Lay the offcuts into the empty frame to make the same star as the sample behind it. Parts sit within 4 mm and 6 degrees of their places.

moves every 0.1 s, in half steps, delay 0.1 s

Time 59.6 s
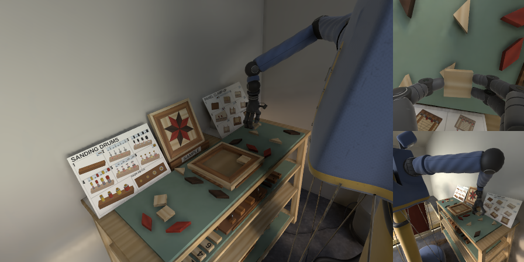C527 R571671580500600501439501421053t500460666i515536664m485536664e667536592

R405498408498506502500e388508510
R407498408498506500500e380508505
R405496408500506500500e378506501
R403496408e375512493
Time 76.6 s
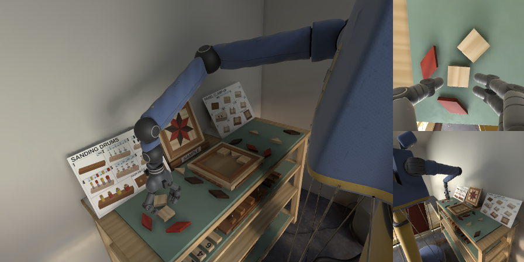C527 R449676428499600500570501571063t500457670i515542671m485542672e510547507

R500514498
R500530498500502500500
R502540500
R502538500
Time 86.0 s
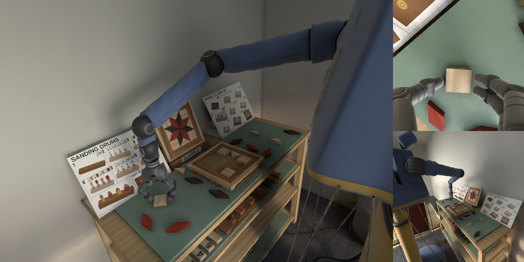C527 R440684448499600500599501511063t500457670i515542671m485542671e515555515

R502508498t500505492i500495493m500495493
R502508498i500495492m500495492
Rt500503496i500499497m500499497
R500500498t500500504i500499502m500499502
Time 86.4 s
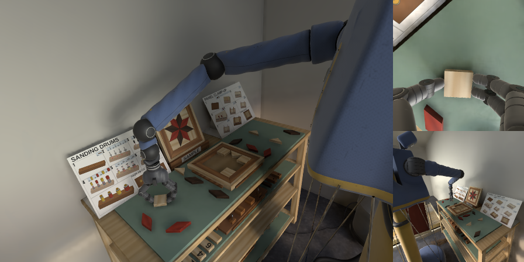C527 R440687448499600500599501510055t500460664i515537664m485537664e515557515

Rt500502505i500498503m500498503
Rt500504503i500496501m500496501
hold
R504500498t500506497i500495496m500495496
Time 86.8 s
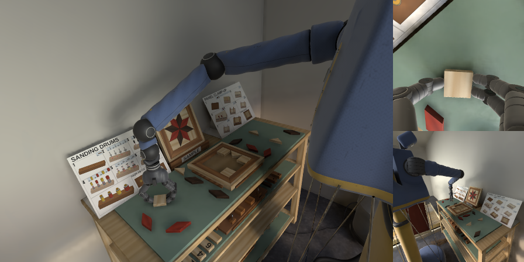C527 R440686448499600500599501510055t500460667i515537666m485537666e515557515

R504494498
R504476498t500506497
R504454502i500497499m500497499
R518434516502496500500
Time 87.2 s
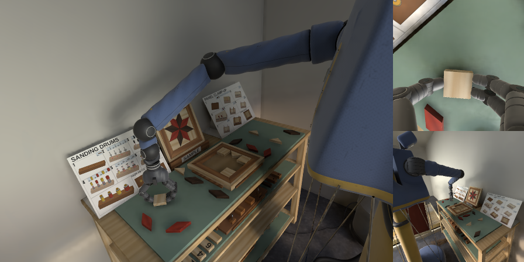C527 R440685448499600500599501510053t500460666i515536663m485536663e515556515

R537426535502488498500
R560442559500480498500
R576466579500476498500
R587486592500474498500e563472599
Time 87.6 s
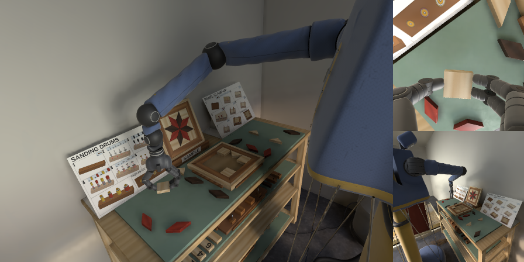C527 R447672456499600501598501518053t500460666i515536663m485536663e520546527

R589494592500472498500e567474594
R591500592500472498500e571480590
R589498590500472498500
R591500592500472498500
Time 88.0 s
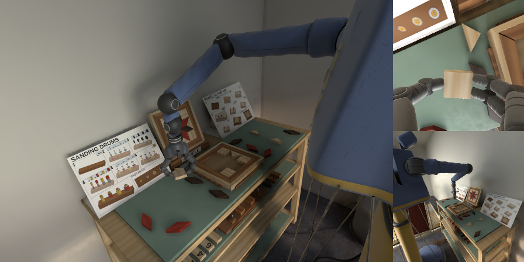C527 R465670475498600501593501537053t500460666i515536663m485536663e534540547

R589498590500470498500
R589500592500472498500
R589502590500472498500e589484570
R584510585500474498500e584490561
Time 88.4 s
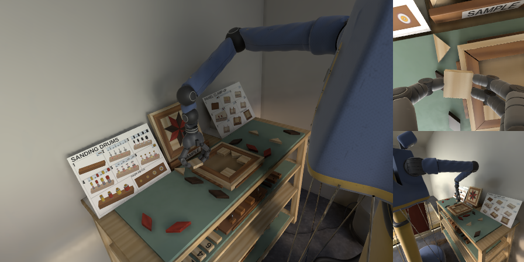C527 R484671495498600500583501556053t500460666i515536663m485536663e553537565

R575518577502476498500e575492551
R560526561502482498500
R540522543500486498500
R522518522
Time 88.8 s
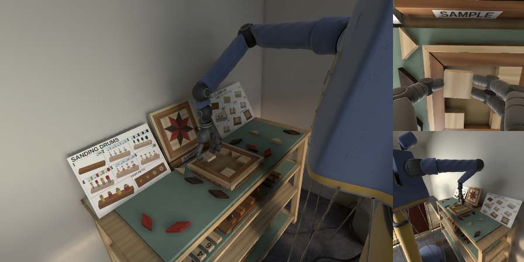C527 R500675512499600501572500569053t500460666i515536663m485536663e569535576

R513516507
hold
R500500498
hold
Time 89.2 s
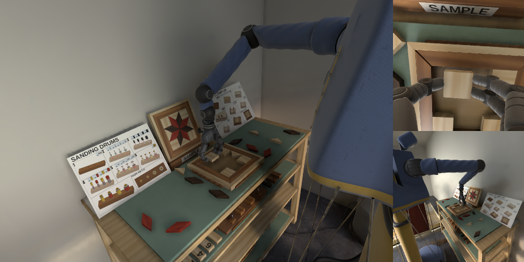C527 R503678515500600500570500572053t500460666i515536663m485536663e572537578

hold
R502510498500498500500
R502524498
R500528500
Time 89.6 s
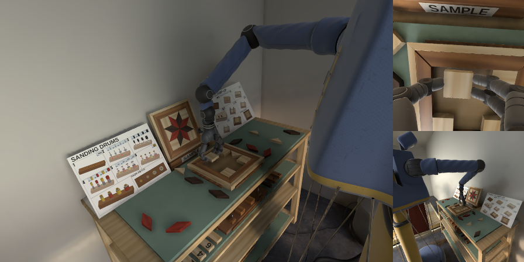C527 R503679515500600500570500572053t500460666i515536663m485536663e572537577

R498520500t500505498i500498500m500498500
Rt500502500i500499500m500499500
R500494498498500504500t500499501i500501501m500501501
R502482496487500515500t500498503i500502503m500502503e555490529
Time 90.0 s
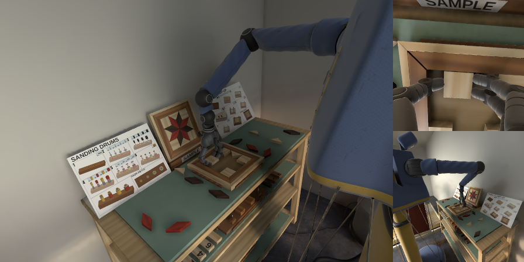C527 R502684516500600500569500572054t500461665i515537664m485537664e571540577

R501476494474500526500t500496506i500502505m500502505e603496551
R493480491478502522500t500497505i500502505m500502505e580506537
R484490483t500500501i500502504m500502504e523512510
R471492473e481504492
